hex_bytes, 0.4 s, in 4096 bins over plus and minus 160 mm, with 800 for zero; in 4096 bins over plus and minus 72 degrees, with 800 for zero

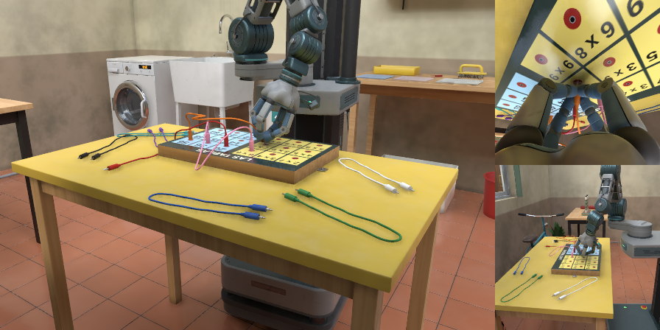R 43 288 1162, -42 90 -9, -49 -31 -82, 10, tips 0 -12 154, 12 0 154, 0 16 155, -19 0 156. Base. Camera 349, 0 31 95, 100 1 0

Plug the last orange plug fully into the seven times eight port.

82E7CD7C38B98B87F8FF08008008008008008008008008008008008008018007FF
